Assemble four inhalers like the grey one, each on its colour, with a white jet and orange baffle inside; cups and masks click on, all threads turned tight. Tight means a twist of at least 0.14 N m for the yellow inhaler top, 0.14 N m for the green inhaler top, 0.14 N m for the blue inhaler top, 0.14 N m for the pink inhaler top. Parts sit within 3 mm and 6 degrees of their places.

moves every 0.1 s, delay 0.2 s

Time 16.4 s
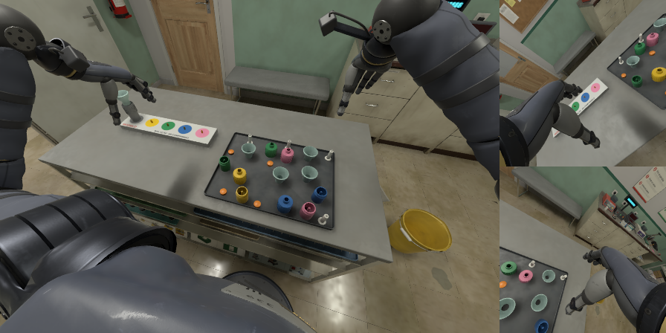C553 R563565356500600500545500589096t515488623i521606624m504606625r487607622l472604602e600550277 L421572355500600500455500411096t515512623i521394624m504394625r487393622l472396602e377576285 E527552

hold
B500500502
B500500506
B500500512
B500500518
B500500525
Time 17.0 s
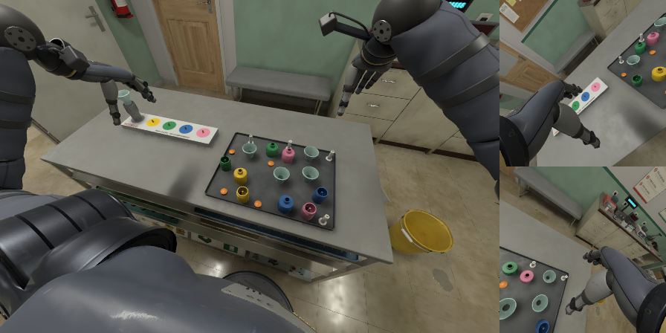C553 R563565355500600500545500589096t515488623i521606624m504606625r487607622l472604602e600550277 L421572355500600500455500411096t515512623i521394624m504394625r487393622l472396602e377576285 E527552

L499500499 B500500531
R499500500 B500500536
B500500541
R499500500 L499500500 B500500546
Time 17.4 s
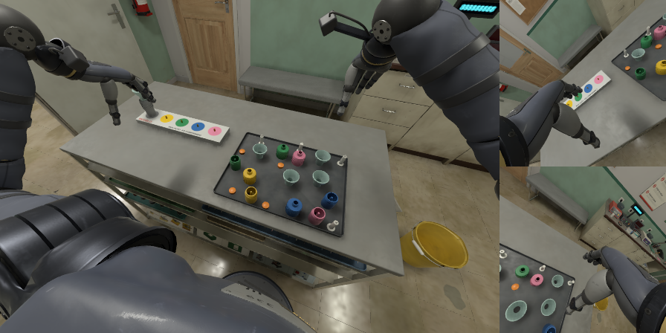C553 R563565356500600500545500589096t515488623i521606624m504606625r487607622l472604602e600550277 L421572355500600500455500411096t515512623i521394624m504394625r487393622l472396602e377577285 E527552

B500500551
B500500556
R499499500 B500500561
B500500565
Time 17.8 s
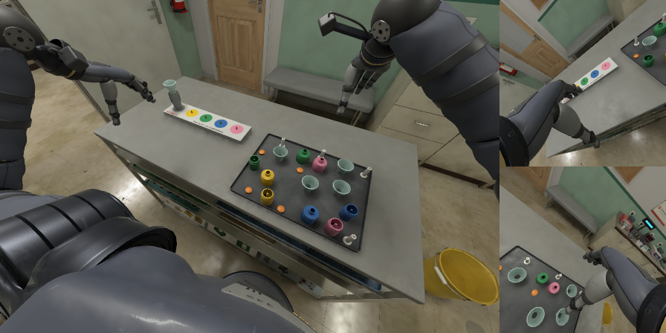C553 R563565356500600500545500589096t515488623i521606624m504606625r487607622l472604602e601550275 L421572355500600500455500411096t515512623i521394624m504394625r487393622l472396602e379577287 E527552

B500500569
L499499499 B500500572
B500500576
B500500578
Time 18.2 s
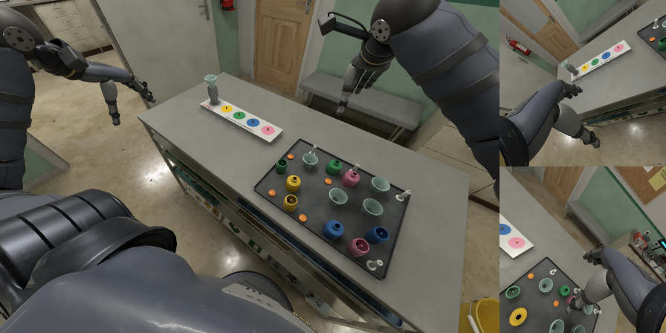C553 R563565356500600500545500589096t515488623i521606624m504606625r487607622l472604602e600550277 L421572355500600500455500411096t515512623i521394624m504394625r487393622l472396602e377577285 E527552

L500500499 B500500581
B500500583
B500500585
B500500586
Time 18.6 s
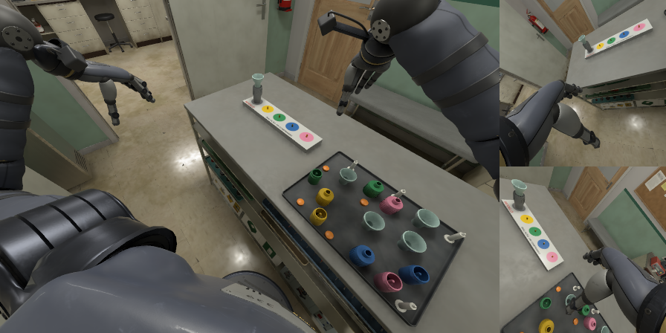C553 R563565356500600500545500589096t515488623i521606624m504606625r487607622l472604602e600550277 L421572354500600500455500411096t515512623i521394624m504394625r487393622l472396602e377577285 E527552

R499500499 B500500586
B500500587
B500500587
B500500587
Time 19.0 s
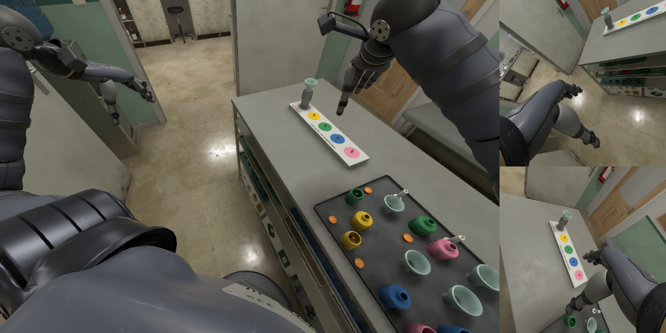C553 R563565356500600500545500589096t515488623i521606624m504606625r487607622l472604602e600550277 L421572354500600500455500411096t515512623i521394624m504394625r487393622l472396602e377577285 E527552

B500500585
B500500584
B500500582
B500500581
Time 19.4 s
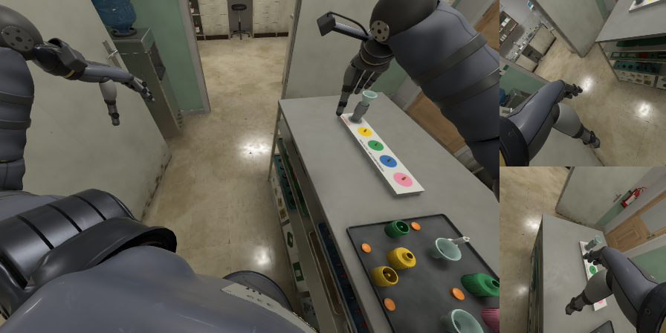C553 R563565356500600500545500589096t515488623i521606624m504606625r487607622l472604602e600550277 L421572354500600500455500411096t515512623i521394624m504394625r487393622l472396602e378577285 E527552

B500500578
B500500575
B500500571
B500500567
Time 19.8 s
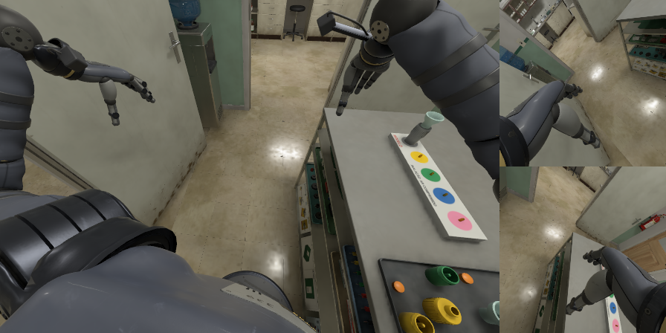C553 R563565356500600500545500589096t515488623i521606624m504606625r487607622l472604602e600550277 L421572354500600500455500411096t515512623i521394624m504394625r487393622l472396602e378577285 E527552

B500500563
R501500500 L501500500 B500500559
B500500554
R501500499 B500500549
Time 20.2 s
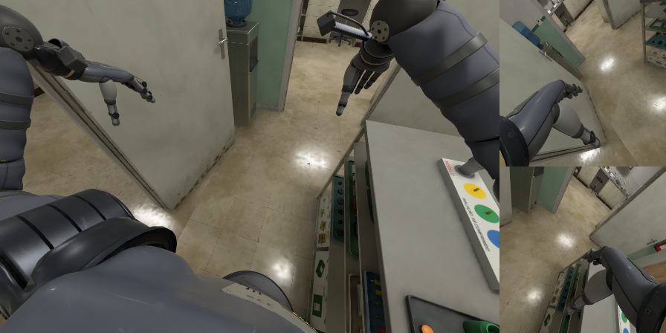C553 R563565356500600500545500589096t515488623i521606624m504606625r487607622l472604602e600550277 L421572355500600500455500411096t515512623i521394624m504394625r487393622l472396602e378577285 E527552

B500500544
B500500539
L501499500 B500500534
R502500500 B500500528
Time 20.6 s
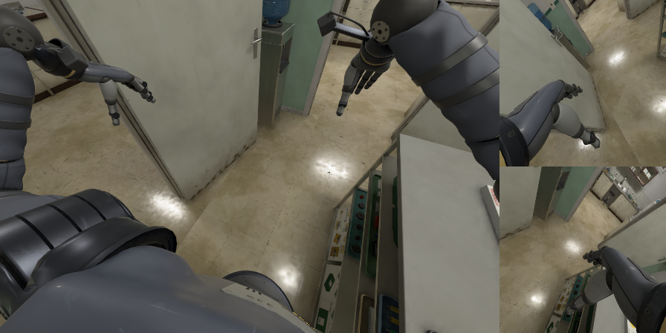C553 R563565356500600500545500589096t515488623i521606624m504606625r487607622l472604602e601550276 L421572355500600500455500411096t515512623i521394624m504394625r487393622l472396602e378577286 E527552

L501500500 B500500522
B500500516
R501500499 L502500500 B500500510
hold
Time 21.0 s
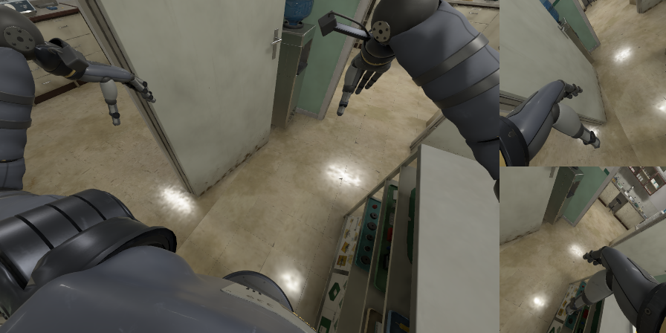C553 R563565356500600500545500589096t515488623i521606624m504606625r487607622l472604602e600550277 L421572355500600500455500411096t515512623i521394624m504394625r487393622l472396602e378577285 E527552

B505500500
B513500499
B523500499
B531500499
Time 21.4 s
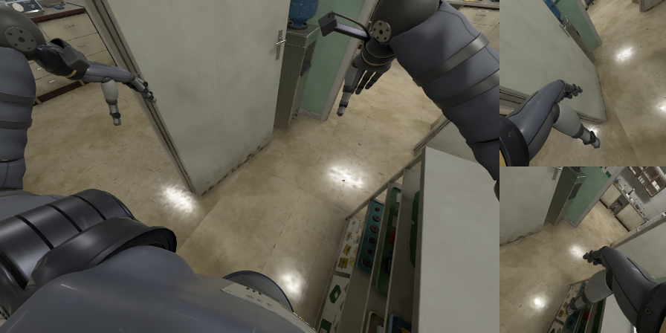C553 R563565356500600500545500589096t515488623i521606624m504606625r487607622l472604602e601550278 L422572355500600500455500411096t515512623i521394624m504394625r487393622l472396602e378577286 E527552

B540500500
R502501502 B548500500
B555500500
B560500500
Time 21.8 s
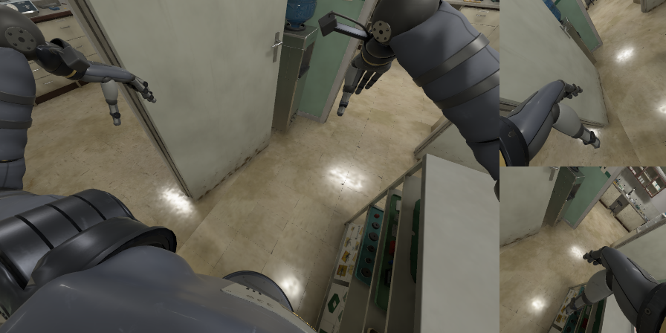C553 R564565356500600500545500589096t515488623i521606624m504606625r487607622l472604602e599550275 L422572355500600500455500411096t515512623i521394624m504394625r487393622l472396602e376577283 E527552

B564500500
B567500499
B570500499
B571500500
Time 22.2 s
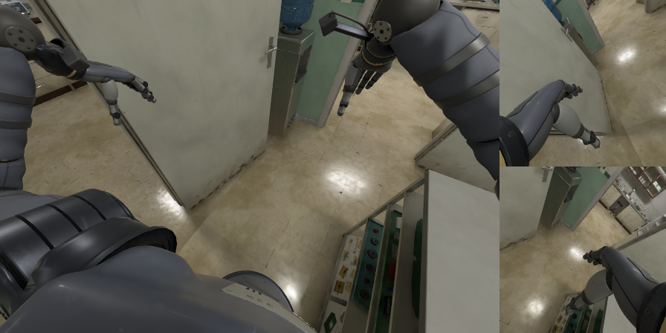C553 R564565356500600500545500589096t515488623i521606624m504606625r487607622l472604602e598550274 L422572355500600500455500411096t515512623i521394624m504394625r487393622l472396602e376577282 E527552

B570500500
B568500500
B565500499
B560500500
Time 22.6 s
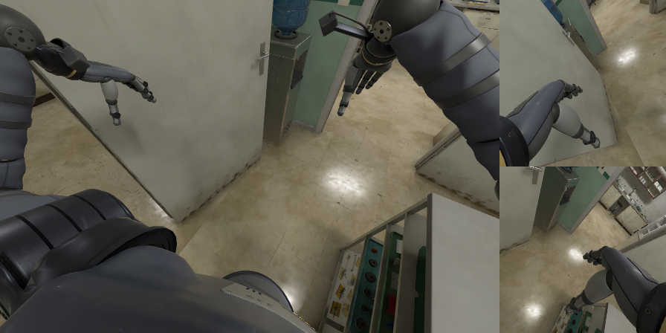C553 R564565355500600500545500589096t515488623i521606624m504606625r487607622l472604602e600550277 L421572355500600500455500411096t515512623i521394624m504394625r487393622l472396602e377576285 E527552

B554500500
B548500500
B541500499
B533500500
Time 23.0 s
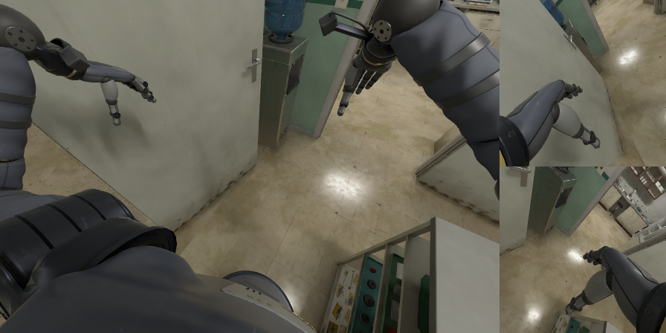C553 R563565355500600500545500589096t515488623i521606624m504606625r487607622l472604602e600550277 L421572355500600500455500411096t515512623i521394624m504394625r487393622l472396602e377576284 E527552

B524500500
B515500500
hold
B500500495
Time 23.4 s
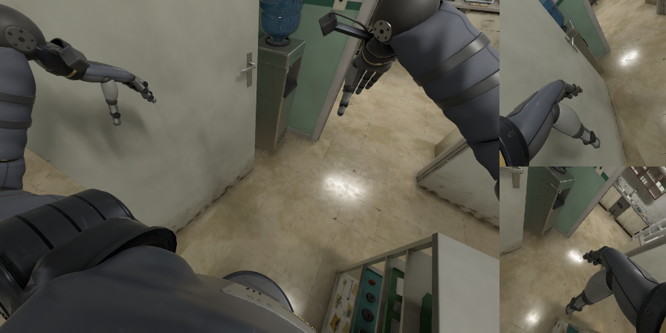C553 R563566355500600500545500589096t515488623i521606624m504606625r487607622l472604602e600550276 L421572355500600499455499411096t515512623i521394624m504394625r487393622l472396602e377576284 E527552

B499500488
L500499499 B500500478
B500500470
R503501501 L503500502 B500500462
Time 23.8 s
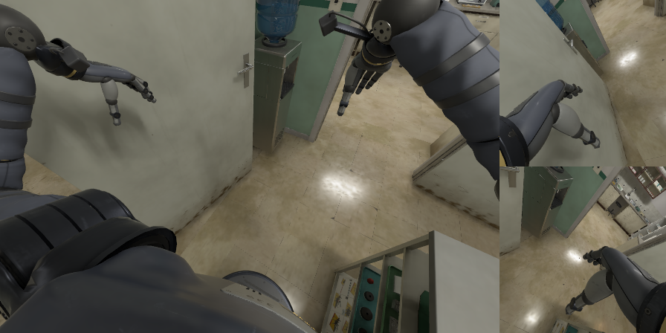C553 R564565356500600500545500589096t515488623i521606624m504606625r487607622l472604602e600550279 L422572355500600500455500411096t515512623i521394624m504394625r487393622l472396602e377577284 E527552

B500500454
R501499498 L501499499 B500500447
B500500441
B500500436
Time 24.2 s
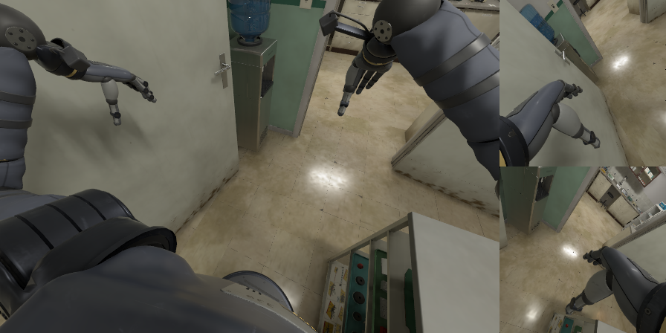C553 R564565355500600500545500589096t515488623i521606624m504606625r487607622l472604602e600550277 L422572355500600500455500411096t515512623i521394624m504394625r487393622l472396602e378576285 E527552

B500500431
L501500500 B500500426
R501500499 B500500422
L501499499 B500500419
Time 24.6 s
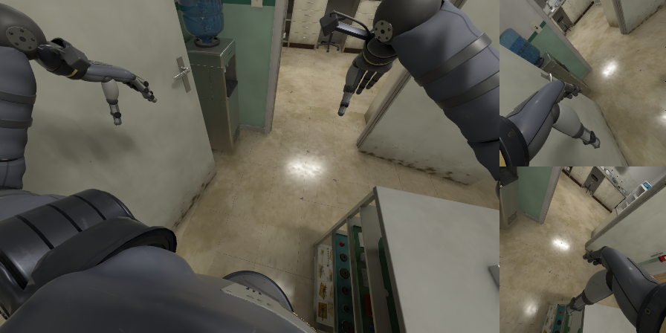C553 R564565355500600500545500589096t515488623i521606624m504606625r487607622l472604602e600550277 L422572355500600500455500411096t515512623i521394624m504394625r487393622l472396602e378576285 E527552

B500500418
B500500416
B500500416
B500500417
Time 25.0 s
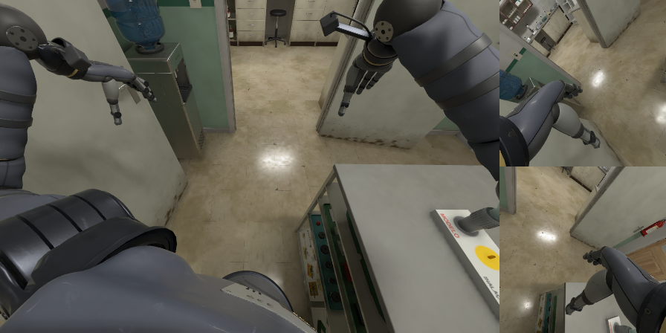C553 R564565355500600500545500589096t515488623i521606624m504606625r487607622l472604602e600550277 L422572355500600500455500411096t515512623i521394624m504394625r487393622l472396602e377576285 E527552

B500500419
B500500421
B500500424
B500500428
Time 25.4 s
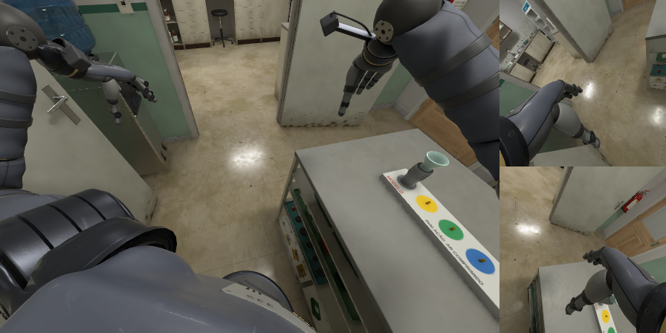C553 R564565355500600500545500589096t515488623i521606624m504606625r487607622l472604602e600550277 L422572355500600500455500411096t515512623i521394624m504394625r487393622l472396602e377576285 E527552

B500500433
B500500439
B500500445
L499500499 B500500452
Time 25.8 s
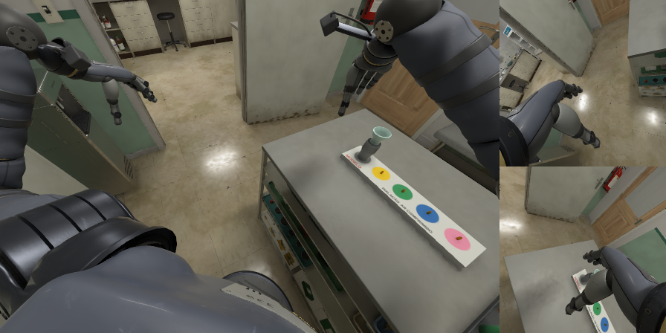C553 R564565355500600500545500589096t515488623i521606624m504606625r487607622l472604602e599550279 L422572355500600500455500411096t515512623i521394624m504394625r487393622l472396602e376576283 E527552

B500500459
R499499500 B500500467
L499500500 B500500475
R498500500 B500500484
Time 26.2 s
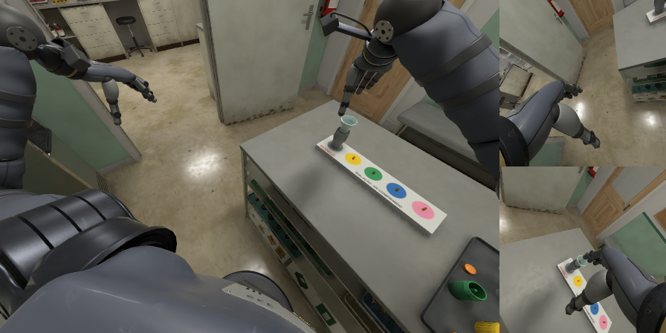C553 R564565355500600500545500589096t515488623i521606624m504606625r487607622l472604602e600550277 L422572355500600500455500411096t515512623i521394624m504394625r487393622l472396602e377576285 E527552

R498500500 L498500499 B500500492
hold
hold
hold
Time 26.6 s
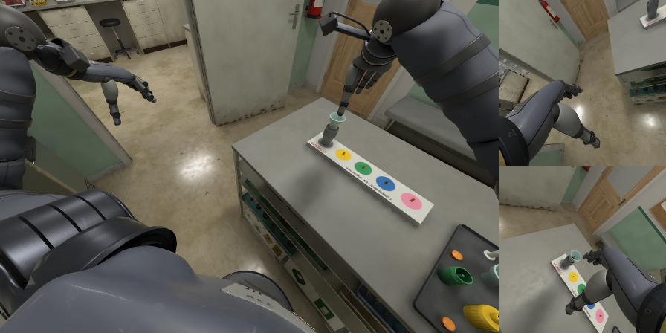C553 R563565355500600500545500589096t515488623i521606624m504606625r487607622l472604602e600550277 L421572355500600500455500411096t515512623i521394624m504394625r487393622l472396602e377576285 E527552

hold
hold
E490499
E467496
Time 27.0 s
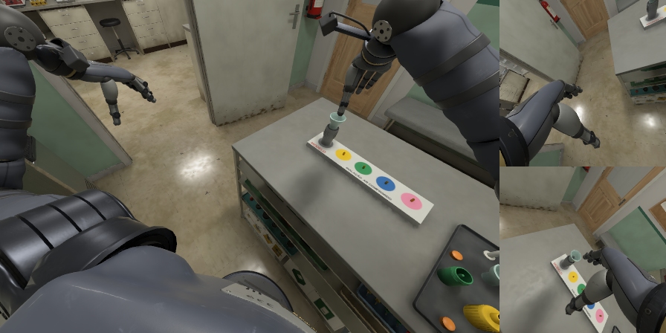C553 R563565356500600500545500589096t515488623i521606624m504606625r487607622l472604602e600550277 L421572355500600500455500411096t515512623i521394624m504394625r487393622l472396602e377577285 E527552

E435493
E402489
E376486
E358484
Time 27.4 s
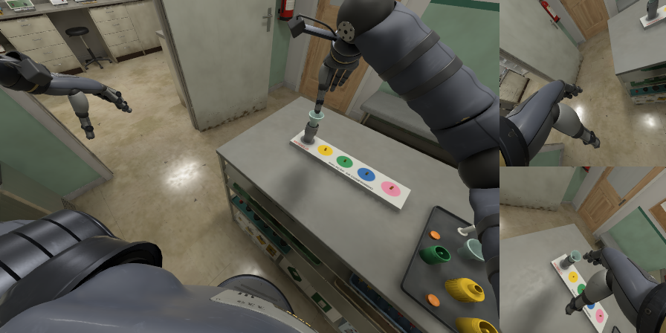C551 R526566368500600500518500598096t515488623i521606624m504606625r487607622l472604602e583551303 L390572327500600500482500402096t515512623i521394624m504394625r487393622l472396602e367577248 E510551

E352483
E358484
E376486
E404489
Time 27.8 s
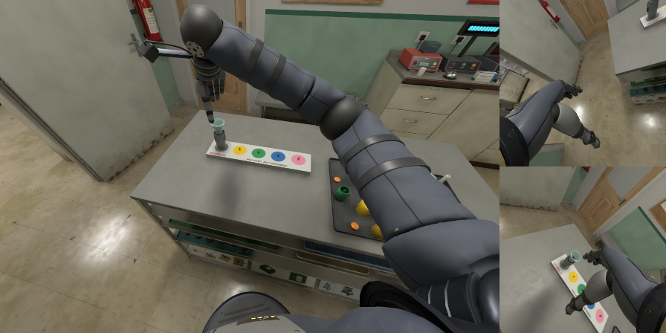C547 R451567360500600500465500594096t515488623i521606624m504606625r487607622l472604602e533552335 L355574255500600500535500406096t515512623i521394624m504394625r487393622l472396602e377578175 E479547

E440493
hold
hold
hold
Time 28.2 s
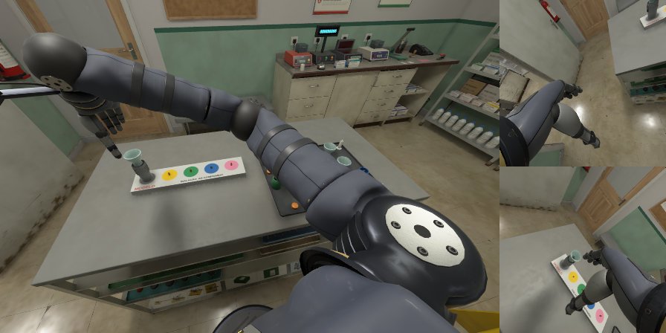C545 R411568337500600500436500577096t515488623i521606624m504606625r487607622l472604602e497553339 L355574206500600500564500423096t515512623i521394624m504394625r487393622l472396602e402579138 E460545

hold
hold
hold
hold
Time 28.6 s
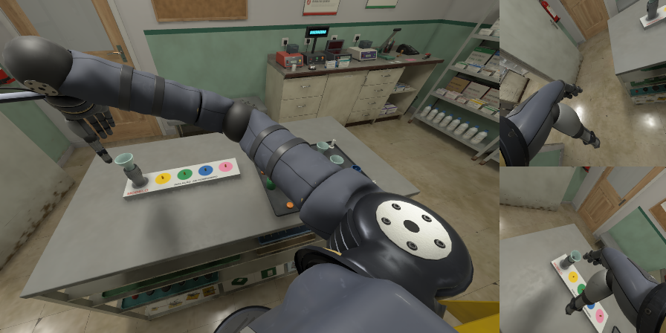C545 R409568336500600500435500576096t515488623i521606624m504606625r487607622l472604602e496553339 L355574204500600500565500424096t515512623i521394624m504394625r487393622l472396602e403579137 E459545

hold
Ri501500500m501500500r500484501l500495502
Ri502500500r500456492l502471507
Rm502500500r502437465l506442492
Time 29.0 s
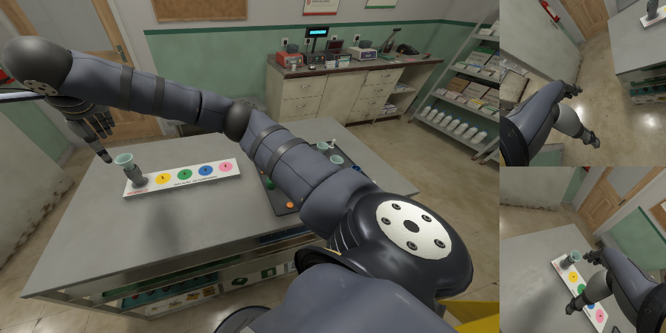C545 R409568336500600500435500576096t515488623i522605624m504606625r487598623l472601604e496553339 L355574204500600500565500424096t515512623i521394624m504394625r487393622l472396602e403579137 E459545

Ri502500500r503450448l507440464
Rr503476456l505465455
Rr501496478l501492466
Rl500501488
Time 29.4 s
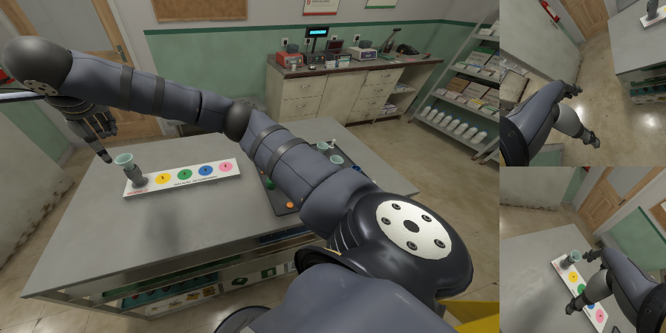C545 R409568336500600500435500576096t515488623i524605624m506606625r490539575l479538575e496553339 L355574204500600500565500424096t515512623i521394624m504394625r487393622l472396602e403579137 E459545

R501500500t500502501i500496501m500498500r500501496l501500494
R509499502500499500500t500510501i500486501m500489500
R519499505500497500500t500511501i500486501m500488500l500500497
R532504509500495500500t500514501i500489500m500488500
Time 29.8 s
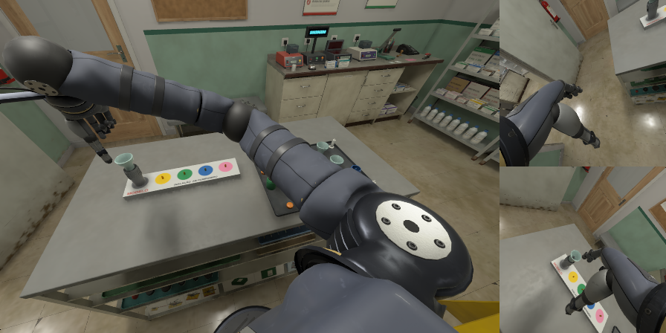C545 R411568336500600500435500576096t515491624i524600626m506603625r490540567l479539561e497553340 L355575204500600500565500424096t515512623i521394624m504394625r487393622l472396602e403579137 E459545

R542511512500493500500t500511500i500497500m500489500
R548517514500492500500t500506500i500496500m500495500
R549519514499492500500t500504500i500496500m500495500
R548520513499492500500t500509500i500496500m500497500r500500499l500500499
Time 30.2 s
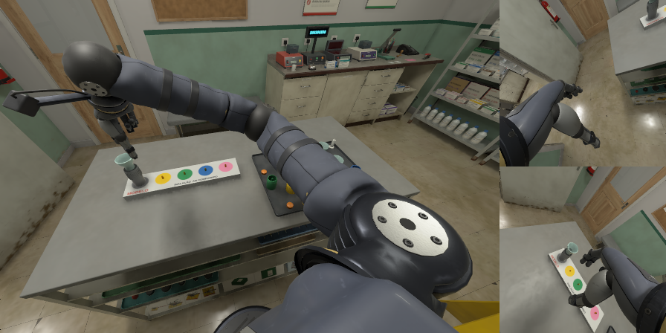C545 R427572340500600501428499569069t515505624i524590626m506589625r490540567l479539560e513560347 L355574204500600500565500424096t515512623i521394624m504394625r487393622l472396602e403579137 E459545

R547520512500491500500t500501500i500499500m500498500l501500500e557513508
R547521512500492499500t500510500i500495500m500495500l500500499
R548522513500492499500t500497500i500500499m501500500l500500501
R547522513500492500500i500501500
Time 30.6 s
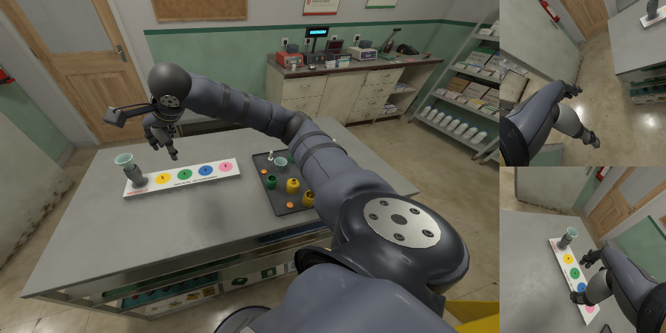C545 R447581346500600500420500560061t515510625i524586626m506586625r490540566l479539559e538567351 L355574204500600500565500424096t515512623i521394624m504394625r487393622l472396602e403579137 E459545

R547522513500492500500m500502500
R547523513499492500500
R546523513499492499500
R546523513500492499500
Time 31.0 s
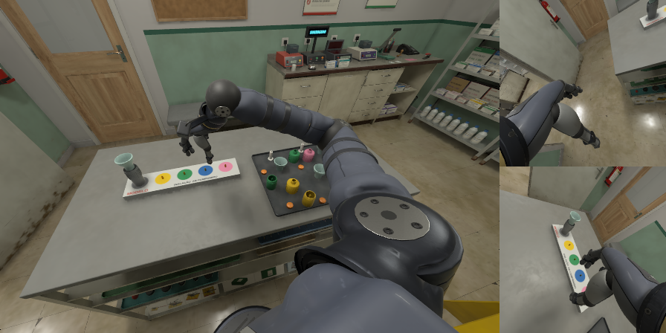C545 R468590351500600500413500550064t515508625i524587626m506586625r490540566l479539560e565570346 L355574204500600500565500424096t515512623i521394624m504394625r487393622l472396602e403579137 E459545

R546523513500493500500
R546524512500493500500
R546524512500492500500
R546525513500492500500
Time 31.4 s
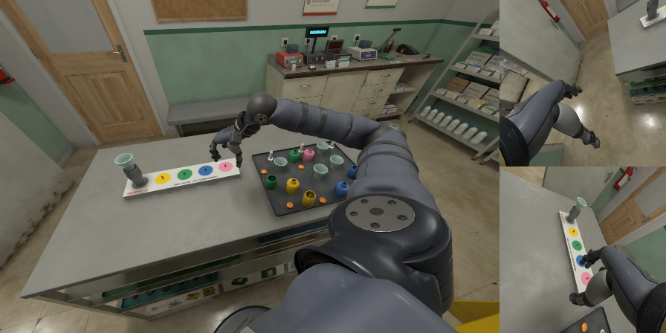C545 R487601356500600500408500540064t515508625i524587626m506586625r490540566l479539560e588564335 L355574204500600500565500424096t515512623i521394624m504394625r487393622l472396602e403579137 E459545

R545525513500493500500
R545526512500492500500
R544527513500492500500
R541526512500493500500
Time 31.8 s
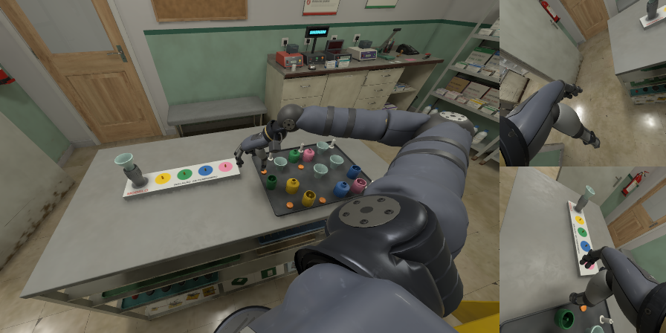C545 R507611362500600500404500529064t515508625i524587626m506586625r490540566l479539560e602551324 L355574204500600500565500424096t515512623i521394624m504394625r487393622l472396602e403579137 E459545

R537525510500494500500
R527521507500495500500
R516516504
R508509502500498499500
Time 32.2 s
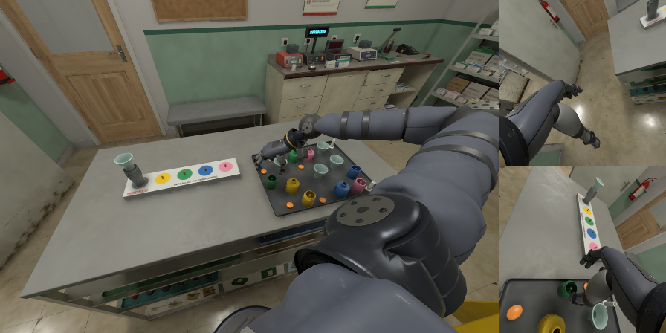C545 R523623366499600500402499520064t515508625i524587626m506586625r490540566l479539560e605545319 L355574204500600500565500424096t515512623i521394624m504394625r487393622l472396602e403579137 E459545

hold
hold
hold
hold
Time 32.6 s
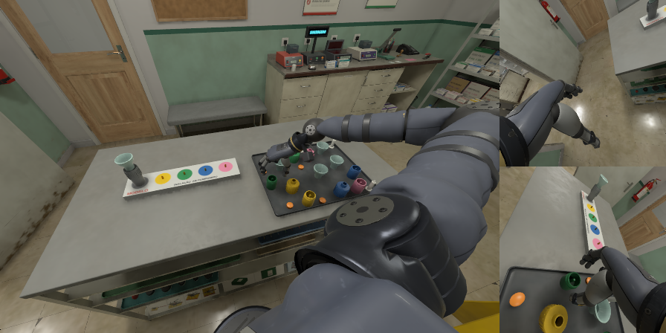C545 R524624366500600500402500519064t515508625i524587626m506586625r490540566l479539560e605545319 L355574204500600500565500424096t515512623i521394624m504394625r487393622l472396602e403579137 E459545

R499508501t500505500i500496500m500495500
R498515501
R498517501i500496500m500495500
R498515501t500504500i500496500m500495500
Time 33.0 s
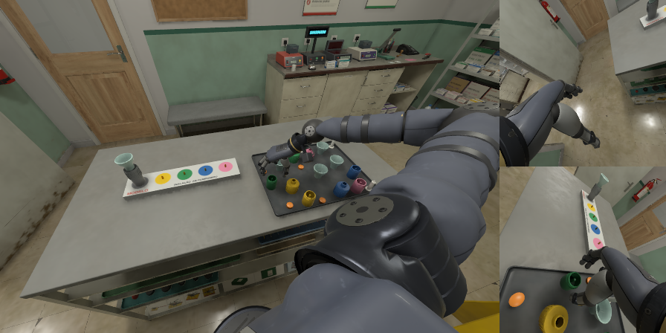C545 R524627367500600500402500519058t515511625i524584626m506583625r490540566l479539560e604546320 L355574204500600500565500424096t515512623i521394624m504394625r487393622l472396602e403579137 E459545

R499513501t500504500i500495500m500495500
R500510500i500495500m500495500
R500505500t500504500i500495500m500495500
Rt500504500i500494500m500495500
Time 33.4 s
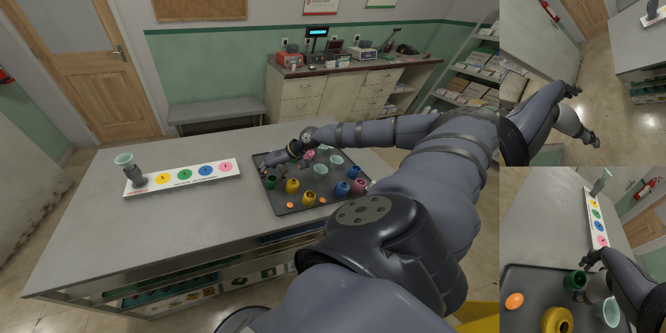C545 R524633367500600500402500519047t515515625i524578626m506576625r490540566l479539560e603549322 L355574204500600500565500424096t515512623i521394624m504394625r487393622l472396602e403579137 E459545

Rt500504500i500494500m500495500
Rt500504500i500494500m500495500
Rt500504500i500494500m500495500
Rt500505500i500494500m500495500
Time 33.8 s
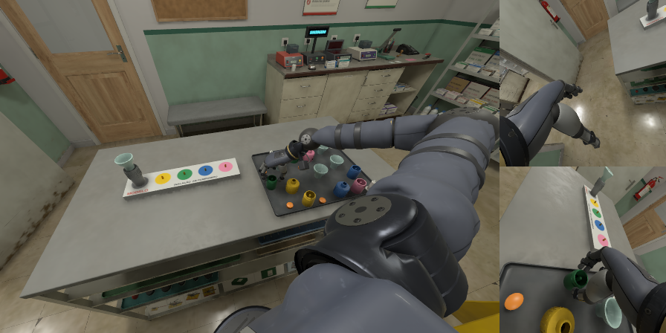C545 R523633367500600500402500519036t515520625i524571626m506571625r490540566l479539560e603549322 L355574204500600500565500424096t515512623i521394624m504394625r487393622l472396602e403579137 E459545

Rt499500500i500494500m500499500
Rt500502499i500498499m500499499l500500499
R500499500t500508499i499498499m500497499r500500499
R498491500500501500500t501513497i499497498m500495498r500500497l501500497
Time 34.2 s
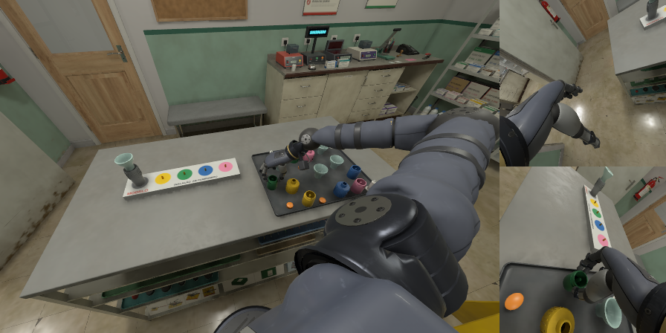C545 R523633367500600500402500519034t515519625i524567626m506569625r490540566l478539560e603549322 L355574204500600500565500424096t515512623i521394624m504394625r487393622l472396602e403579137 E459545

R493482501500502500500t501510498i499497499m500496499
R478478503500505500500i500495499m500495498r500500497l501501497
R463480505500509500500r500500497l501500497
R451483506500511500500t501509499
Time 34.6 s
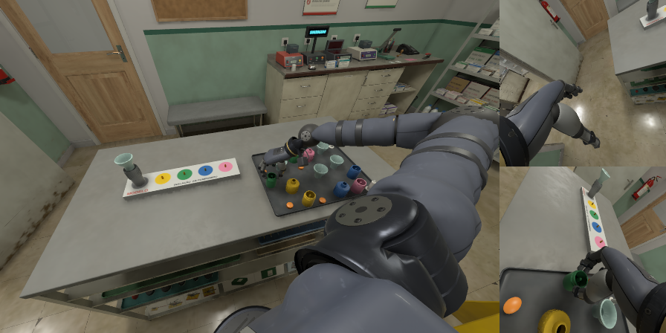C545 R519627368500600500403500522032t515522624i524568625m506569625r490540563l479539557e603549322 L355574204500600500565500424096t515512623i521394624m504394625r487393622l472396602e403579137 E459545

R447485508500512500500r500500497l500500498
R445487508500513501500r500500497l500500498e469533526
R445488508500514501500t501510498l500500498
R445489507501514500500t501512498i499495499m500494499r499501498l500501498
